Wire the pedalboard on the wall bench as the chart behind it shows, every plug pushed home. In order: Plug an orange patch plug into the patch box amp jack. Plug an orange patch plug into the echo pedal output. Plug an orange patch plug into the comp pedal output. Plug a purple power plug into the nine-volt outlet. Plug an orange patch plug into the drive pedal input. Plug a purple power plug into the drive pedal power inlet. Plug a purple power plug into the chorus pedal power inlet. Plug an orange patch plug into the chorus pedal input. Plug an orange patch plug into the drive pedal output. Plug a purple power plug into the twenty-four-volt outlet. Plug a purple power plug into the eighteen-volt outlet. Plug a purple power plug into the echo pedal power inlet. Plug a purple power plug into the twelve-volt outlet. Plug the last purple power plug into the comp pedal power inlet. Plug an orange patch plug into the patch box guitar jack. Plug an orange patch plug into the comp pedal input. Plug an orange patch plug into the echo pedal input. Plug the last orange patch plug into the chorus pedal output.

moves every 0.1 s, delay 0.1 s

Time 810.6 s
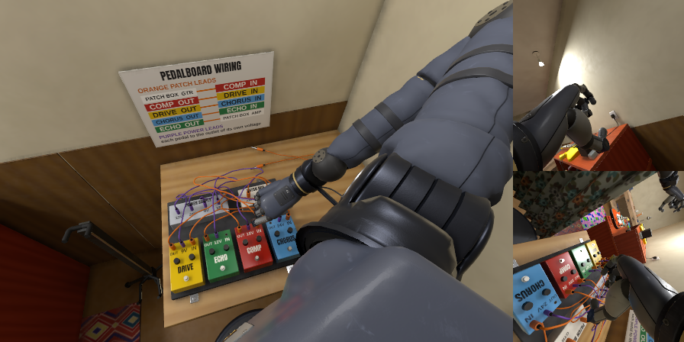C552 R507642318475592530421498439034t515514609i515581610m506544574r490540566l479539559e588538333 L366582256437550559536587466034t515487610i515420610m507457574r490460566l479461560e404592139 E454552

R501501519496513498500t502512498i502489498
R501501522495516499500t501503499i501495500
R501501523495517499500t500499500i500497500
R502502523495517498500i500498500
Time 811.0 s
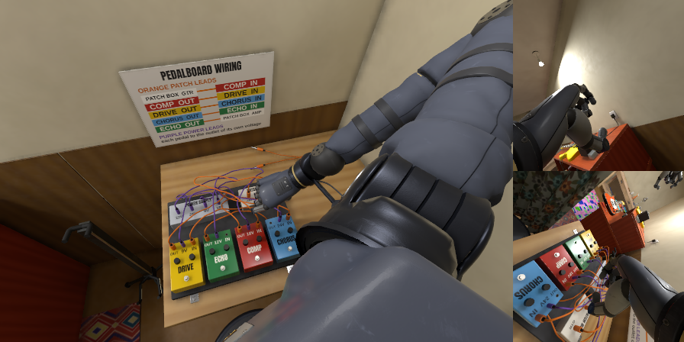C552 R507642325483594528411498454017t517525607i517569607m506544574r490540566l479539559e589538332 L366583256437550559536586466034t515487610i515420610m507457574r490460566l479461560e404592139 E454552

R502502524495518498500t499500500
R500501524495518498500t500504500
R501501524495517499500t500503499i500497499r500500499
R501501523495517499500t501503500i500499500r500501500
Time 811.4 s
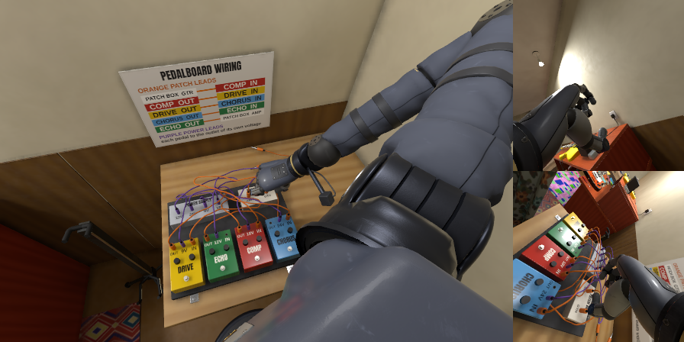C552 R508643336493597524402498480017t517524607i517567607m506544574r490540566l479539559e587537333 L366582256437550559536586466034t515487610i515420610m507457574r490460566l479461560e404592139 E454552

R501501524496518499500t500502499i500497499r500500499
R502502524495517500500t500501501i500501501r500500501
R501501524495517501500
R501501524495517501500
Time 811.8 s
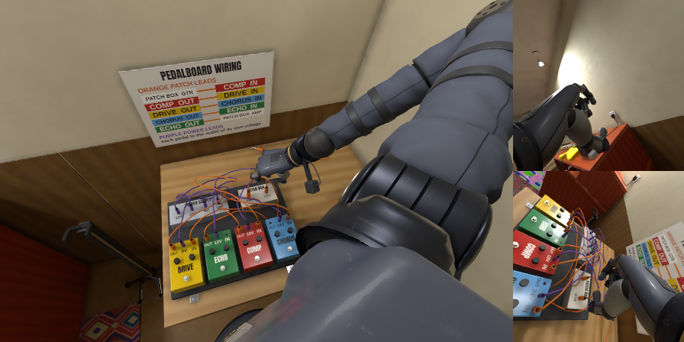C552 R509644346499598517400498506013t517527606i518565607m506544574r490540566l479539559e586538334 L366582256437550559536586466034t515487610i515420610m507457574r490460566l479461560e404592139 E454552

R502501523495518501500
R502501523495518502500
R502502523496517502500
R501502523496517502500
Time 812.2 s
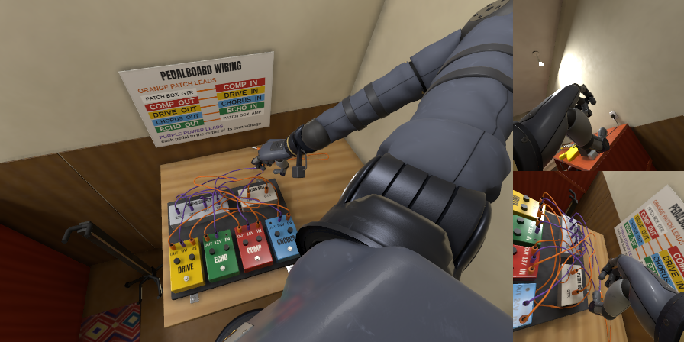C552 R509644357501600508407498536013t517527607i517567608m506544574r490540566l479539559e586540335 L366582256437550559536586466034t515487610i515420610m507457574r490460566l479461560e404592139 E454552

R501501524495517502500
R502501524495517502500
R502501524496518502500
R502501523496518503500
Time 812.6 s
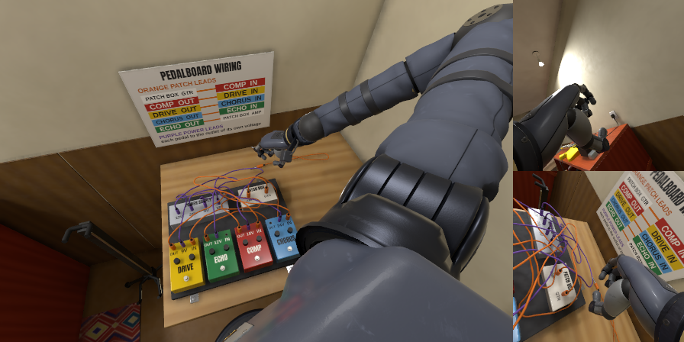C552 R510645366499600502417499556013t517527607i517567608m506544574r490540566l479539559e585542336 L366582256437550559536586465034t515487610i515420610m507457574r490460566l479461560e404592139 E454552

R502502523497517504500
R501502523497517504500
R501501523497517504500
R502501523497517504500
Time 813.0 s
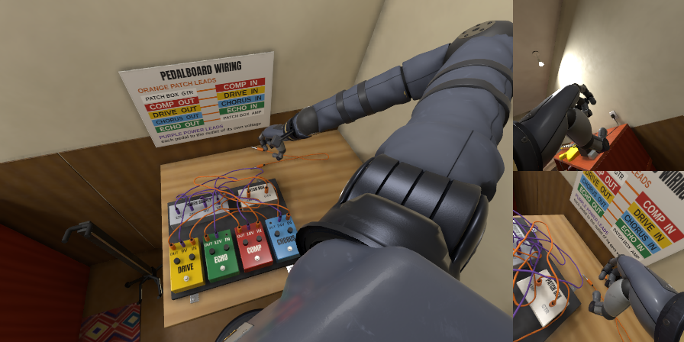C552 R510646376494600497435498576013t517527607i517567608m506544574r490540566l479539559e586547336 L366582256437550559536586466034t515487610i515420610m507457574r490460566l479461560e404592139 E454552

R501501524498518504500
R501501524498518505500
R502501523498517505500
R502502522498517504500
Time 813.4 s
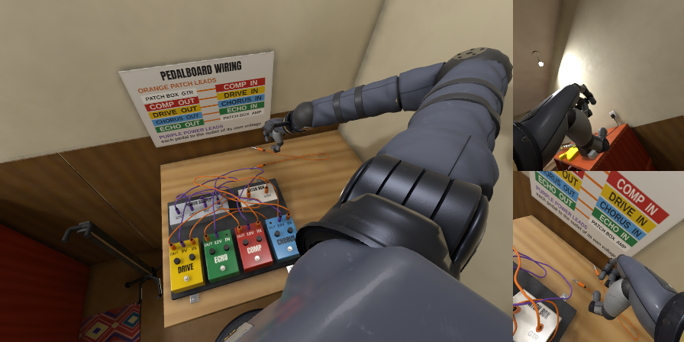C552 R511646388485599495461499592013t517527607i517567608m506544574r490540566l479539559e589559334 L366582256437550559536586465034t515487610i515420610m507457574r490460566l479461560e404592139 E454552

R501502522499517505500
R502502523499518505500
R502501523500518505500
R501501522500517505500
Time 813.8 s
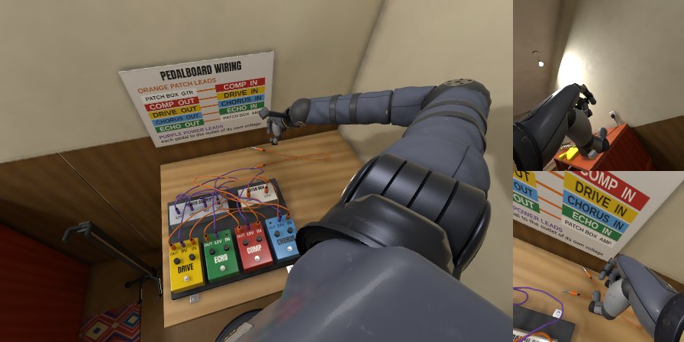C552 R511647396478597497483499599013t517527607i517567608m506544574r490540566l479539559e589569333 L366582256437550559536586465034t515487610i515420610m507457574r490460566l479461560e404592139 E454552

R501501522501517505500
R501502523501518505500
R501502523501518505500
R501503522501517505500
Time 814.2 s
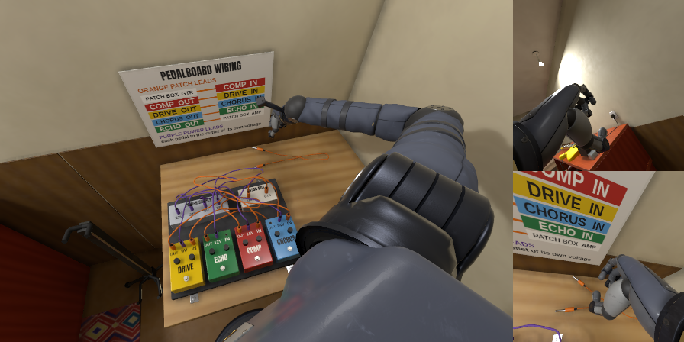C552 R511648408469595505513499599013t517527607i517567608m506544574r490540566l479539559e584585332 L366582256437550559536586465034t515487610i515420610m507457574r490460566l479461560e404592139 E454552

R501509520501517505500
R501517518501518505500
R501530514502517505500
R500542509502516504500
